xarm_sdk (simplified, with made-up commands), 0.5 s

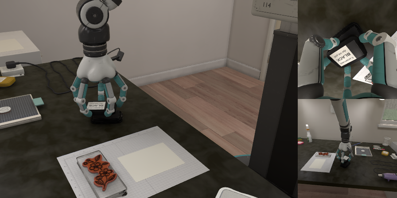R 668 -175 52, 0 0 -100, 52 85 0, 69, tips 0 -42 147, 51 -16 146, 24 35 146, -25 35 146, -50 -17 146. Camera 958 496 428, -50 -74 -44, -83 56 0
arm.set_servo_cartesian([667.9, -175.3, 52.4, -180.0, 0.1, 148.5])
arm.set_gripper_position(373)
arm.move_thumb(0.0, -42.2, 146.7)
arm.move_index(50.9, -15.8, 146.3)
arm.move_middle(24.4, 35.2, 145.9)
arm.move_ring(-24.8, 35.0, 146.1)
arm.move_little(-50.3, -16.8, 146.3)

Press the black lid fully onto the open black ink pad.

arm.set_servo_cartesian([663.6, -169.6, 48.2, -179.9, -0.2, 148.7])
arm.set_gripper_position(293)
arm.move_thumb(0.0, -25.2, 141.4)
arm.move_index(29.0, -9.4, 141.6)
arm.move_middle(15.4, 17.2, 139.9)
arm.move_ring(-14.4, 16.4, 139.2)
arm.move_little(-28.8, -10.4, 141.4)
